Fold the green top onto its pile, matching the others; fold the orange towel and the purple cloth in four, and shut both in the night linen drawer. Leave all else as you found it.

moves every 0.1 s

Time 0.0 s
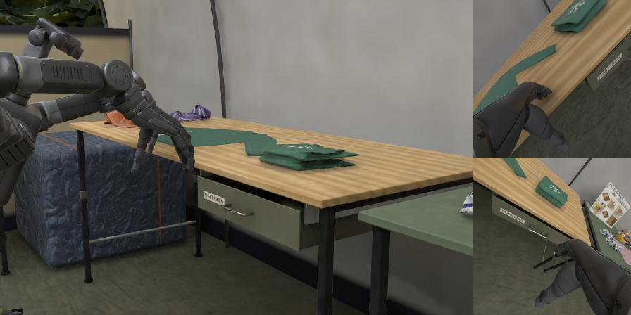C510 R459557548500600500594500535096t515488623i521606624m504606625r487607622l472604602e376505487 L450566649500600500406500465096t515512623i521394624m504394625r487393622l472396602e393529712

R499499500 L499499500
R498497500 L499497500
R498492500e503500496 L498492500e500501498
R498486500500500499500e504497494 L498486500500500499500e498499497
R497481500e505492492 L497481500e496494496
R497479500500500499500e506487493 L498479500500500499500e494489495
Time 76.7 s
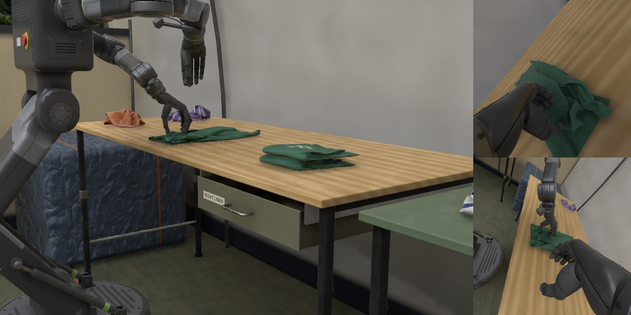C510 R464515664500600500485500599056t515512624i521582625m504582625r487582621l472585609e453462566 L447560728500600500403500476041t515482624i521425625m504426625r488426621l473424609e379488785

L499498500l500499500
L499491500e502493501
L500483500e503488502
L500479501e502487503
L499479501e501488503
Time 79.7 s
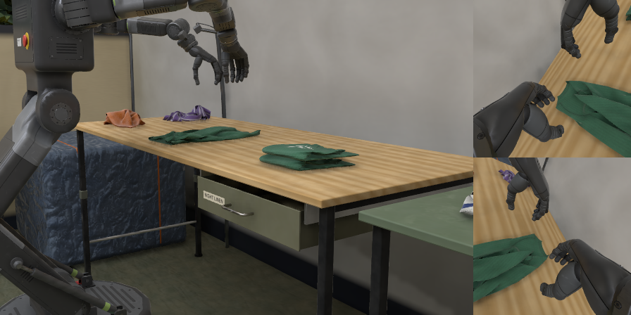C510 R497515729500600499536501593056t515512624i521582625m504582625r487582621l472585609e479452628 L474518768500600500400500495054t515488624i521418625m504418625r487418621l473416609e375461791

R515498532501507499500e497500536 L512484518
R509499520501505500500e498501523 L508488512500501499500
R503499507
hold
L499499498501500500500
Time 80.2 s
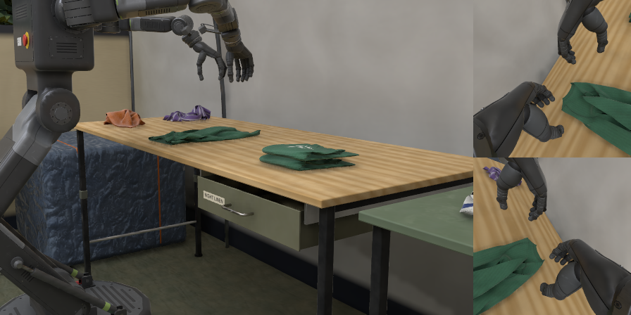C510 R500515737500600500541500591056t515512624i521582625m504582625r487582621l472585609e478452638 L477515772500600500400500497054t515488624i521418625m504418625r487418621l473416609e376460790

hold
hold
hold
R500499498
R501499498
hold
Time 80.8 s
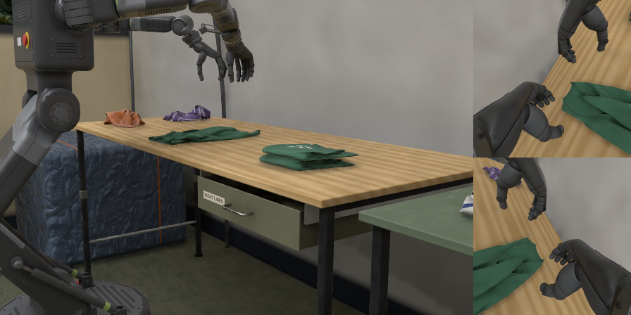C510 R501515736500600500541500591056t515512624i521582625m504582625r487582621l472585609e478452638 L477515772500600500400500497054t515488624i521418625m504418625r487418621l473416609e376460790

hold
hold
R498501500e501510500 L499501500e502508500
R498508500e504530498 L499508500e501526501
R499518499e505549497 L499518499e501544502
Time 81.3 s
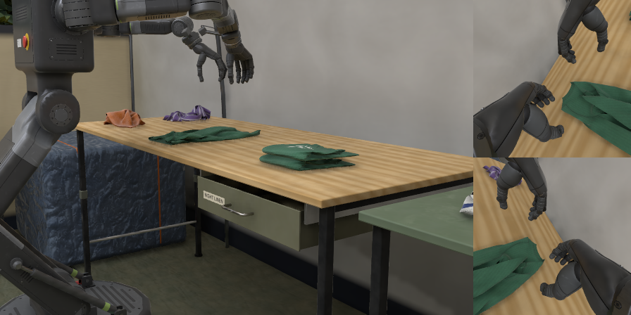C510 R501516737500600500541500591056t515512624i521582625m504582625r487582621l472585609e478457637 L477516772500600500400500497054t515488624i521418625m504418625r487418621l473416609e376464791

R500525499e505557498 L499525499e502553501
R500525499499500500500e504552500 L500525500e503549501
R499523499e503548501 L499524500500500500500e503546500
R499519500e503541501 L499519499e503539500
R499518500e503538501 L499518499e504536500
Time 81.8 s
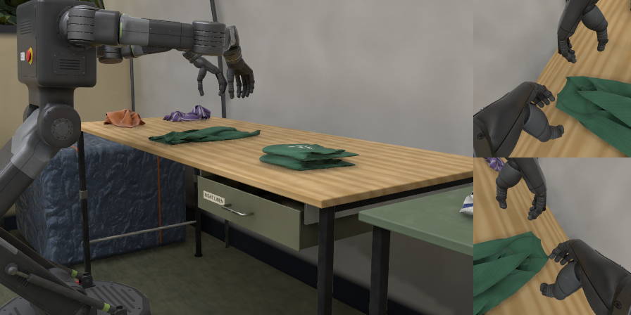C510 R501529736500600499541501591056t515512624i521582625m504582625r487582621l472585609e480483637 L477529772500600500400500497054t515488624i521418625m504418625r487418621l473416609e377488791

R499519499e503540502 L499518499e504537500
R499520499e502543502 L499520499e505541499
R499515500e502542504 L499514499e506539499
R498507500e501537505 L499508499e506534498
R498500499e500524504 L499500499e505521497
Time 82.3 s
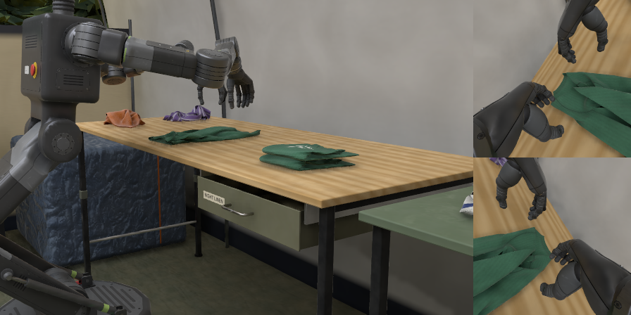C510 R501538736500600499541501591056t515512624i521582625m504582625r487582621l472585609e482504638 L477538772500600500400500497054t515488624i521418625m504418625r487418621l473416609e379508791

R499496499501500499500e499509502 Le503507498
hold
R499501499500500500500
hold
R500501501 L500501500
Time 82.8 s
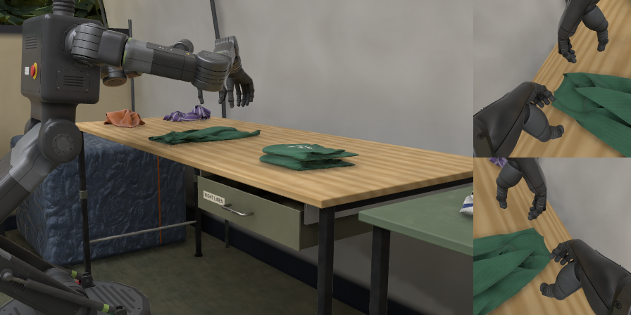C510 R501537736500600500541500591056t515512624i521582625m504582625r487582621l472585609e481506638 L477537772500600500400500497054t515488624i521418625m504418625r487418621l473416609e380510791

R505506507499499500500 L507506503500501501500
R511512513499499501500 L516512506
R515516517498499501500 L521516507500501502500
R517517518 L521517508
R516516518499499500500 L521516507500501501500
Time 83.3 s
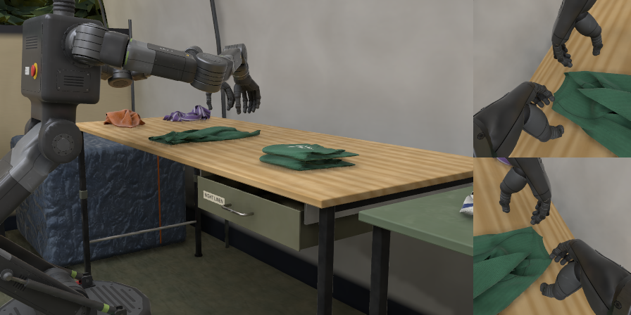C510 R508545744499600497540503592056t515512624i521582625m504582625r487582621l472585609e480507647 L486544776497600500400497499054t515488624i521418625m504418625r487418621l473416609e386510787

R515516518499499501500 L521516507500501501500
R515515518498499501500 L522515507500501502500
R516515518 L521516508501501502500
R516515518499499500500 L522516508501501501500
R516515517499499500500 L520516507500501501500
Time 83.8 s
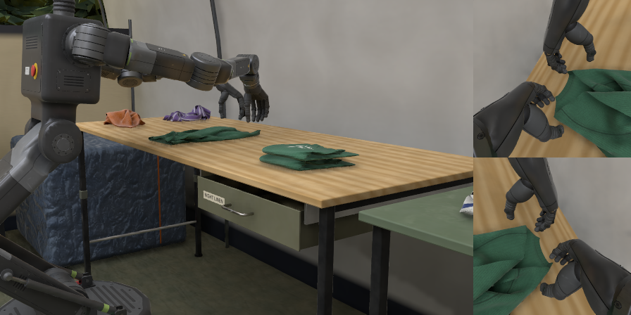C510 R516553754497600494538507592056t515512624i521582625m504582625r487582621l472585609e474507663 L498553780494600500400494501054t515488624i521418625m504418625r487418621l473416609e397509777

R510514511 L513513504
R503513504 L505512502
R500511500 L501511501501500500500
R500510500 L501511499
R500511500 L501511500
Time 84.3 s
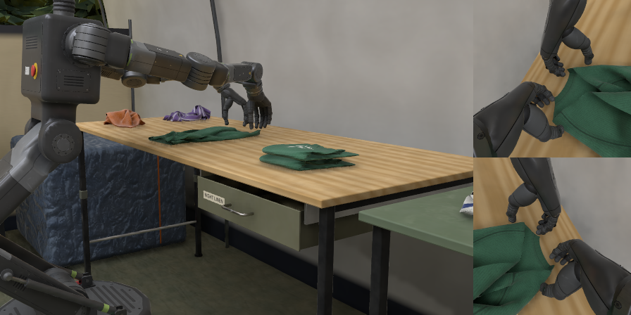C510 R518560756497600493538507592056t515512624i521582625m504582625r487582621l472585609e470507671 L501560781493600500400493501054t515488624i521418625m504418625r487418621l473416609e403509771

R499511500 L500511500
R499507500 L500506500
hold
hold
hold
hold
